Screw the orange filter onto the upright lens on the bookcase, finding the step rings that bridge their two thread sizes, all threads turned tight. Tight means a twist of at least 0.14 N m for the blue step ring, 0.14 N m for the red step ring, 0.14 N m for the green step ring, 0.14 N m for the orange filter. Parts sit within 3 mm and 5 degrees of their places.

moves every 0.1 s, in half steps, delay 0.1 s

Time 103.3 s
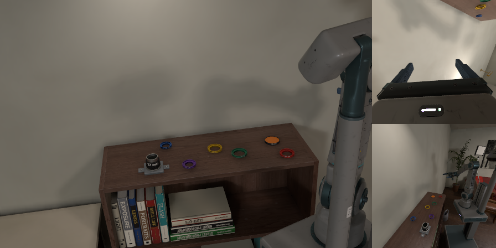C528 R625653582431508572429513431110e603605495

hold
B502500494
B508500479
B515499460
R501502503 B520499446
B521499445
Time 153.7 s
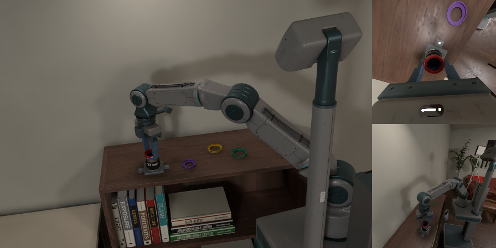C528 R449704569500600500557500418053e528639530

hold
hold
hold
R500492500
R502476501
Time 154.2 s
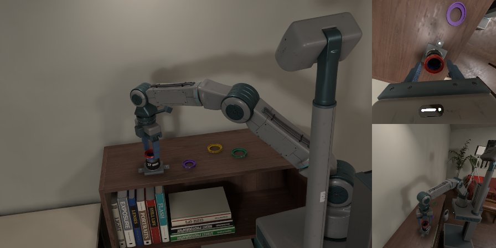C528 R449703569500600500556500417067e528639530

R515460505505490506504
R537448510511470518500
R557452514520458529504
R565470519528454536500
R567486519536452539503
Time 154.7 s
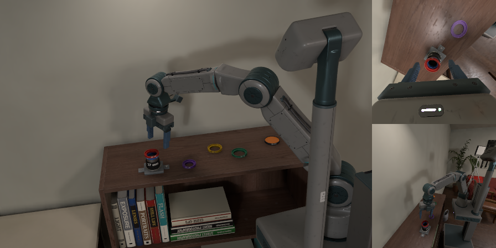C528 R458692572483598509572519434075e541625526

R574494524547448536500
R585496523557446533503
R593502523557446518500
R596510522553448498500
R598514523546452481500
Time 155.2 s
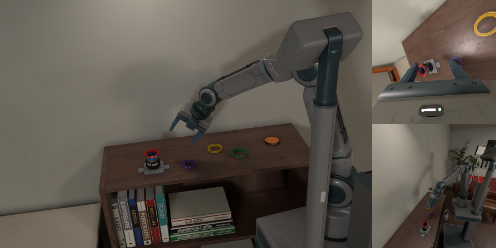C528 R480691578448578533582557494081e576608516

R601516519539454468500
R603520518530452459500
R604526516520450450500
R605530512502446440500
R606534509486444431500
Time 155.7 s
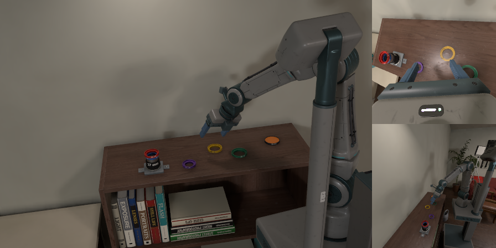C528 R508696584460585535586521547081e590605511

R597542506474442435500
R587552504467446445500
R560552502470462461500
R532548500478478476500
R513532498489490488500
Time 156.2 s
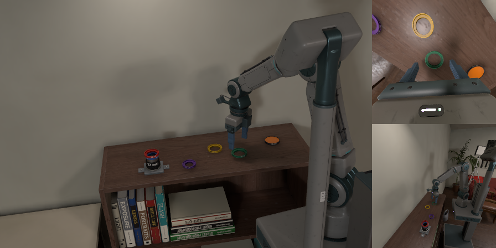C528 R530709585497600503560499580081e581607521

R504516499
hold
R500502500
hold
hold
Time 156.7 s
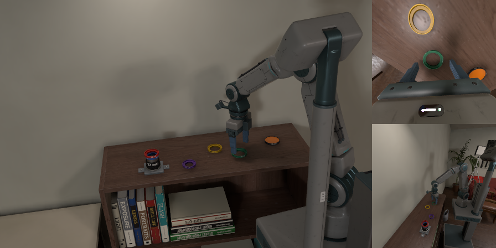C528 R531712585500600500558500581081e578609524

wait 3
R500500500
hold
R500502500
hold
hold
R498512499
R499524497498500499493
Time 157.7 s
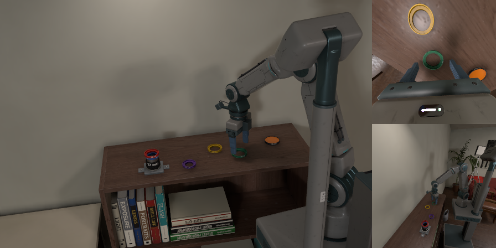C528 R531713585500600500558500581081e577609525

R498528499
R498522499
R500514500
R500506500
R500502500
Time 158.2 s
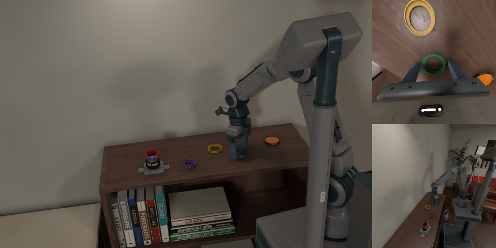C528 R531719585500600500558500581074e575610527

R501500498500500500460
R501500498500500500460
R500500500500500500460
R500500500500500500490
R500500500500500500490
R500500500500500500490
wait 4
R500482500
